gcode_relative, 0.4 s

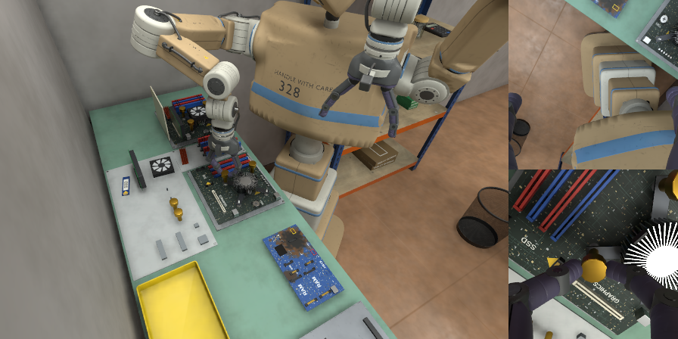R 308 -170 64, 0 -1 -100, -11 99 -1, 16, tips 0 -16 144, 0 17 145. L 279 153 352, 0 0 -100, 0 -100 0, 126, tips 0 75 146, 0 -74 147. Base. Camera 846 180 719, -64 -30 -71, -45 89 3

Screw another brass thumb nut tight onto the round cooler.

T1 G91 G1 X-0.3 Y0.4 Z0.0 A0.4 B-0.4 C-51.4 S1.5
T2 G91 G1 X0.2 Y0.0 Z-0.1
